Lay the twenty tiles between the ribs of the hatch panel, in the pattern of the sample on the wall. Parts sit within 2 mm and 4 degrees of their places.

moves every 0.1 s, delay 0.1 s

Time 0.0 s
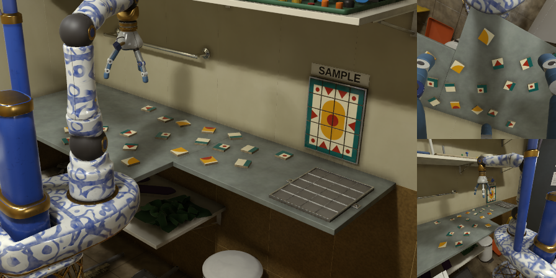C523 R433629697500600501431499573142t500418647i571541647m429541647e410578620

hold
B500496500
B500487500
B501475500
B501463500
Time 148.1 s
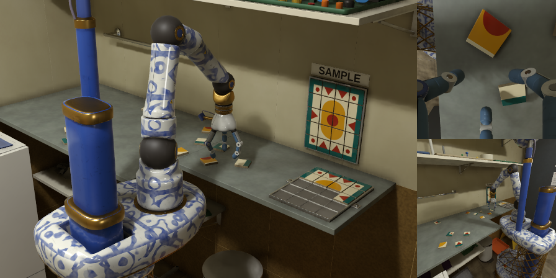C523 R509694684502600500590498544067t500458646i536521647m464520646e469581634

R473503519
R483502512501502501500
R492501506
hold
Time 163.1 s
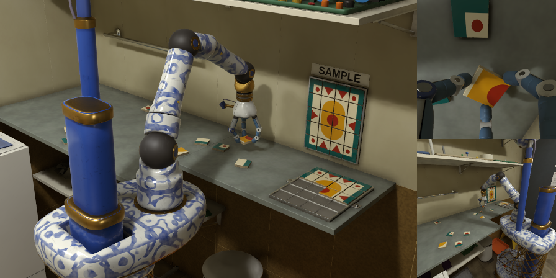C523 R538694708505600501591495542051t500469646i530517646m469517646e481595659

R538499444501526498500e509493485
R538499444501526499500m511496497e511495486
R538499444501527499500
R538499444501527498500
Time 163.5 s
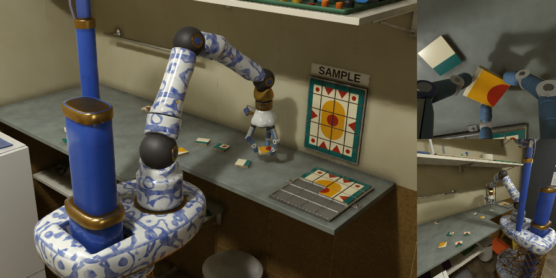C523 R554694685506600501600494505051t500469646i530517646m469517646e486592653

R538500444501526498500
R538500444502526498500
R538500445502527498500
R538500444502527498500
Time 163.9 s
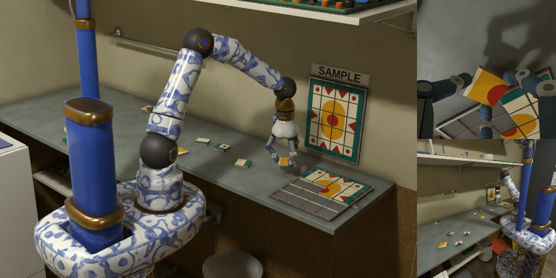C523 R570694662509600501594492467051t500469646i530517646m469517646e494593649

R538501445502526498500
R533501452501522498500
R526501462501517499500
R517501474501512499500
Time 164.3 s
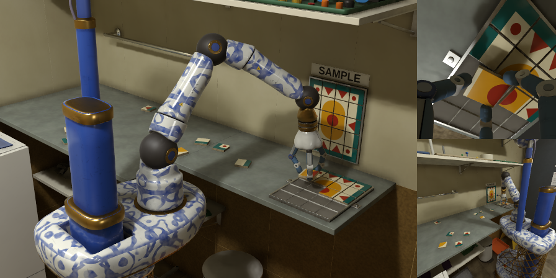C523 R584694642510599501579492439051t500469646i530517646m469517646e505597646

R511501483501508499500
R505501492500504499500i489497497m512497497
hold
hold
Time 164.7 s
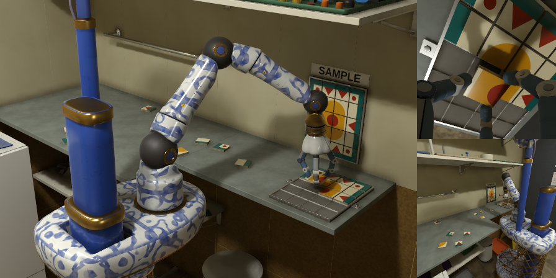C523 R587695637511599500574492433051t500470646i530517646m469518646e507598645

hold
R499506502500501499500
R499512503501502498500e501503506
R499514502
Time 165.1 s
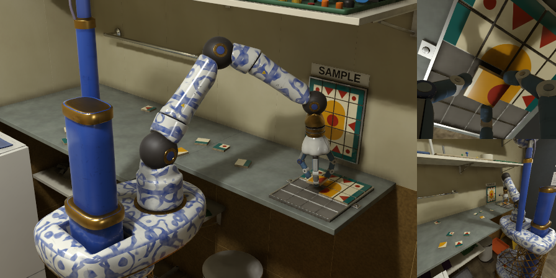C523 R587697638512599501573492432051t500470646i530517646m469518646e507599646

R499512501
R499510500
R499507500
R498503500
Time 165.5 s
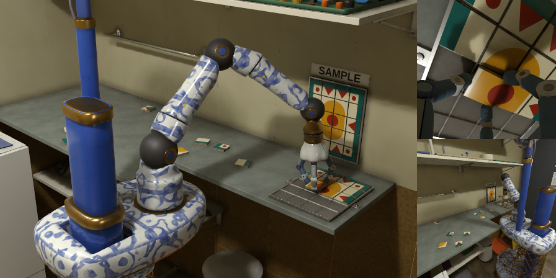C523 R587702638513599501572491431051t500470646i530517646m469518646e508600647

R497500500t500503499i491498498m508497498
R497500500t500501500i497499500m503499500
Rt500499500i501500500m499500500
Rt500498500i501500500m499500500
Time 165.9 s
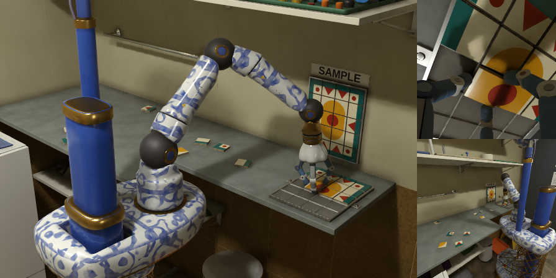C523 R586702638513599501572491432053t500469646i531518647m468519647e508599647

R500500500t500497500i501501500m498501500
Rt500497500i501501500m498501500
Rt500494500i504502500m496502500
Rt500494501i505503500m498501500
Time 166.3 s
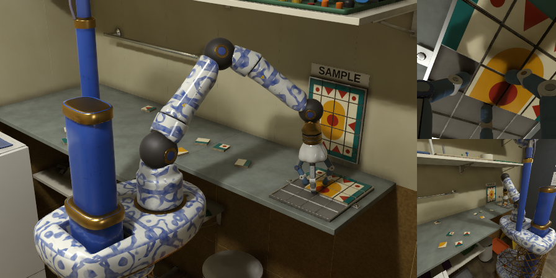C523 R586702638513599501572491432058t500465646i533518647m466519647e508599647

Rt500495501
Rt500497501i500501500
Rt500498500
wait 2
R500496500t500498500i501500500m499501500
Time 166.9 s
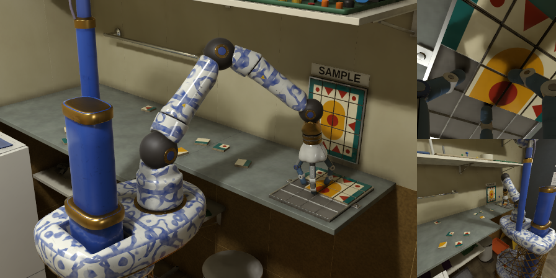C523 R586702638513599501572491432065t500460647i535520647m465520647e508600647

R499491500
R493487504500497500500
R486485509499494500500
R475485515499490501500m499500500
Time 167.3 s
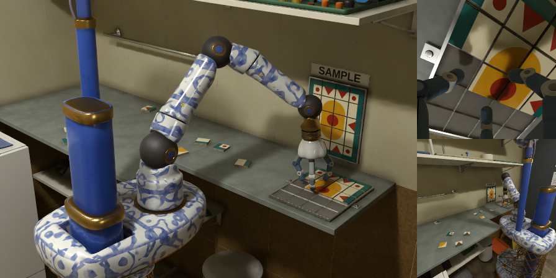C523 R583697640513599501575491435067t500458647i536520647m464521647e504596646

R465488521498487501500
R454492527498483501500
R445496532497479501500
R441499534497477502500
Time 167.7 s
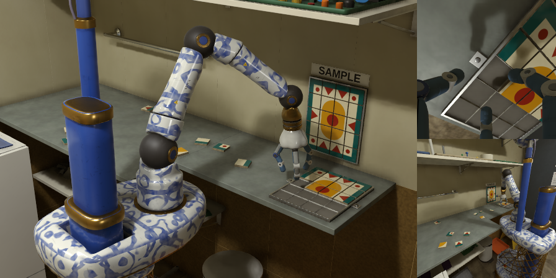C523 R565694650512599501588490454067t500458647i536520647m464521647e489588643

R440500535497476502500
R440500534497477502500
R439499534498477502500
R439499533498477503500
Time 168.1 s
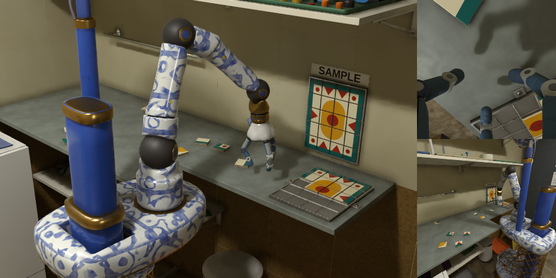C523 R540694664511599501599490486067t500458647i536520647m464521647e476582635

R439500533498477502500
R439500533498477502500
R438500532498477502500
R438500531498477502500
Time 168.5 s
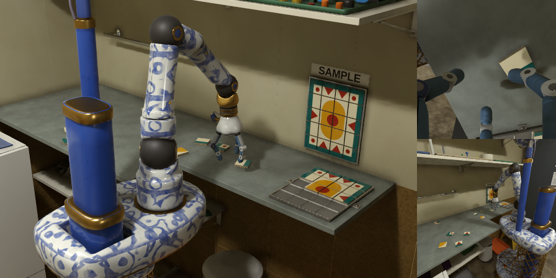C523 R514694677509600501598491520067t500458647i536520647m464521647e469580629

R438500532498477502500
R438500531498477503500
R437500530499476503500
R437500530499476503500
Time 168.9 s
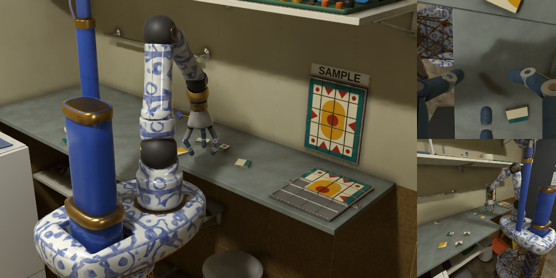C523 R489694690507600500586494551067t500458647i536520647m464521647e464580630

R437500529499477502500
R437500530499477502500e481506518
R436500530499477502500
R435500529499477503500
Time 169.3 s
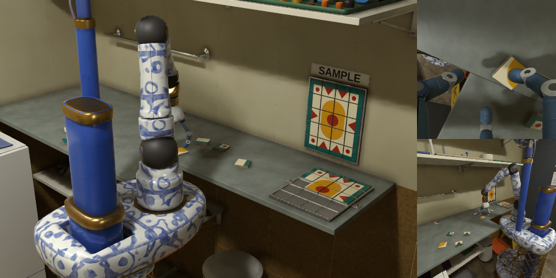C523 R463694702506600500564496576067t500458647i536520647m464521647e457582637

R436501528499476503500
R436501527499476502500
R435501527500477502500
R434500527500477503500
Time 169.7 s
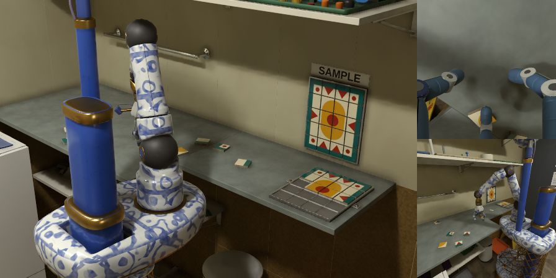C523 R436694713504600500535499593067t500458647i536520647m464521647e448587647

R435501526500477503500
R435502526500477502500
R436502525500477502500e473525524
R445503521500480502500e475524521
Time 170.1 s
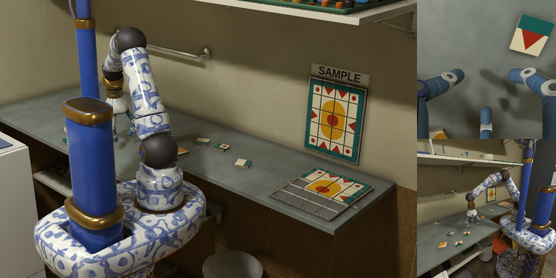C523 R409694723502600500503500600067t500458647i536520647m464521647e438596657

R456504516500484502500
R469503512500489502500
R480503508501493502500
R490501504
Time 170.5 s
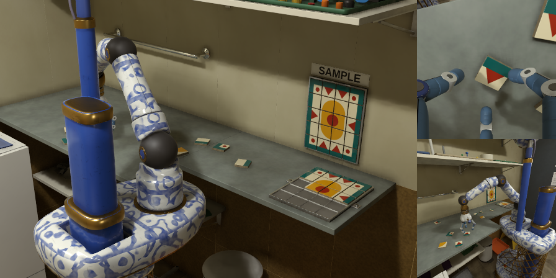C523 R395695728500600500485500599067t500458647i536520647m464521647e432603663

R497500501
R500500501500500500500
hold
hold
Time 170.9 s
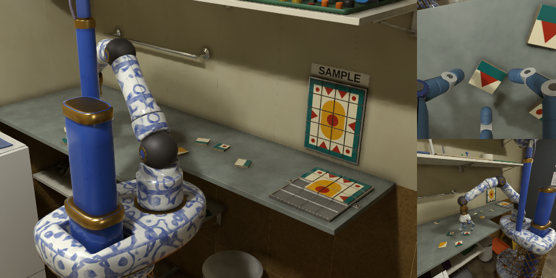C523 R394696729500600500485500599067t500458647i536520647m464521647e431604663

R501508500
R502516501
R502519501
R501517500
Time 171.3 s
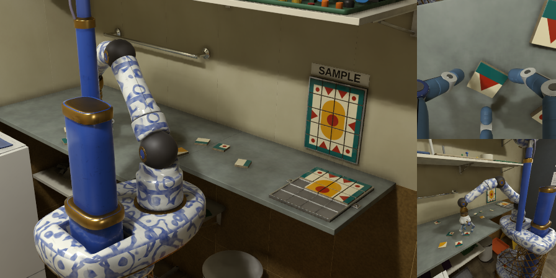C523 R395701729500600500485500599067t500458647i536520647m464521647e431605664

R500513499
R500509499
R500504500
Ri501501500
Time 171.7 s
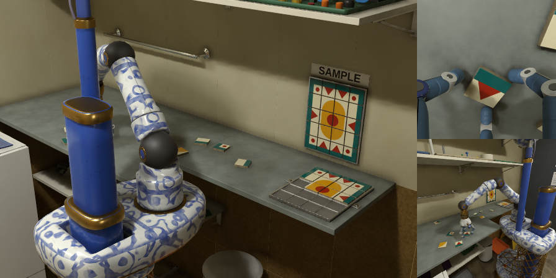C523 R395704729500600500485500599067t500458647i536520646m464521647e430606665

hold
Rt500506500i495498500m505498500
Rt500511500i491495501m510495500
Rt500512500i490495501m510494500
Rt500512500i490495500m510494500
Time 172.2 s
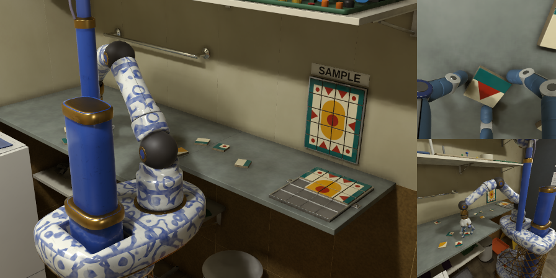C523 R394704729500600501485499599054t500467647i533519647m469517647e430606665

Rt500500499i497499499m502499499
Rt500502498i493496497m506497497
Rt500505497i488493496m510495496
Ri489494497
hold
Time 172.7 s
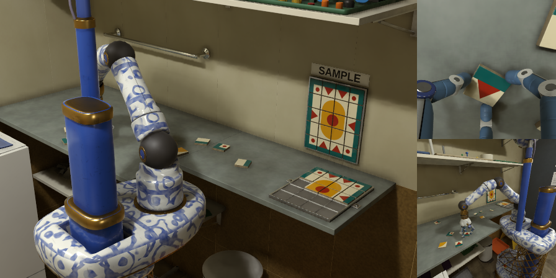C523 R394704729499600500485499599052t500469646i532518646m470516646e430606665

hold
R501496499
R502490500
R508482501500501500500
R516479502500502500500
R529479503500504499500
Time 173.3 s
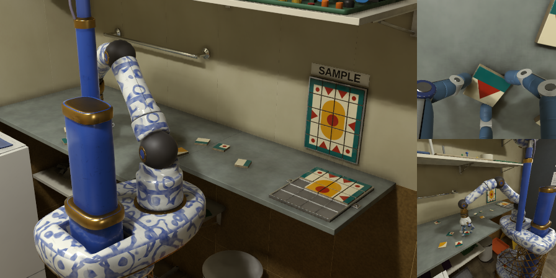C523 R397700729500600500486499599051t500469646i532517646m470516646e433603664

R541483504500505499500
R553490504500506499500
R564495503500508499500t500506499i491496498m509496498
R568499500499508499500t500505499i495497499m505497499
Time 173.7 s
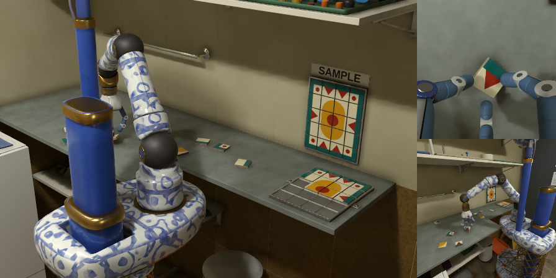C523 R415694731501600501493499600036t500473644i523513644m478513644e442597661

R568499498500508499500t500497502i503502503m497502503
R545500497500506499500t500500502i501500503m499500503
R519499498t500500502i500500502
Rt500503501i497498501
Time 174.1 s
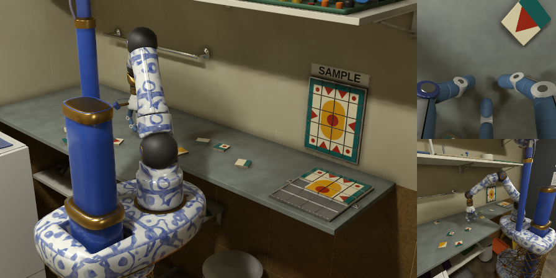C523 R438694730501600501503499600036t500474646i523513646m478513646e450594659

R500500500500500500500t500501500i497499499m502499499
R497500500t500498500i500500499m500500499
R491500500500502500500t500491500i507504500m493504500
R483500501500503500500t500484500i514508501m486508501
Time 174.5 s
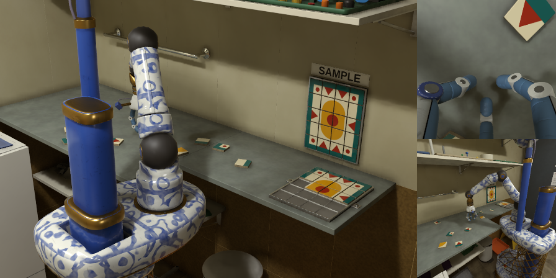C523 R437694730501600501503499600032t500475646i521512646m480511646e449594659

R475500502500505500500t500485500i514508501m485509501
R466501503500507501500
R458502504500508501500
R458503503500508500500
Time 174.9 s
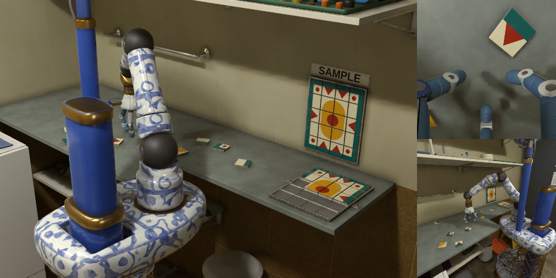C523 R425694731501600500512500599065t500459646i535520647m465520647e443597661

R464503502500507500500
R474503502500505501500
R482503501500503501500
R490502501500502501500
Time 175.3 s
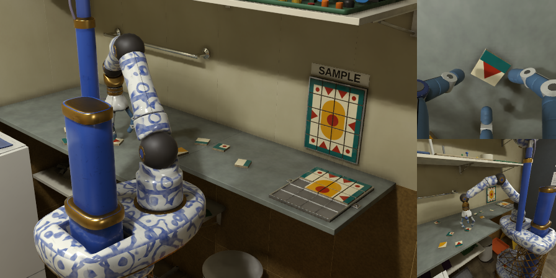C523 R412695732501600500521500598067t500458646i536521647m464521647e437601663

hold
hold
hold
hold
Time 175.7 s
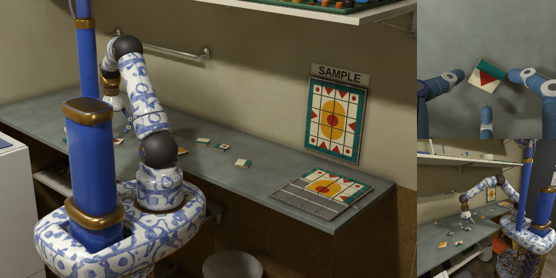C523 R410696732500600500522500598067t500458646i536521647m464521647e437601663

hold
R501499499
hold
hold
hold
